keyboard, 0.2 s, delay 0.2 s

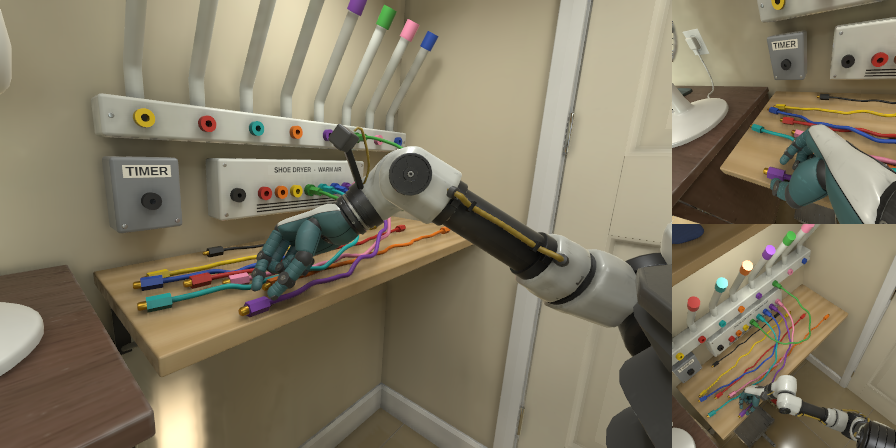R -84 164 391, -45 73 -51, -72 5 69, 11, tips 15 28 124, 15 66 125, 6 43 74, -10 41 66, -21 39 59. Base. Camera 979, 1 20 98, 100 -3 0

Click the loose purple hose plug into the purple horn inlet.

> f3
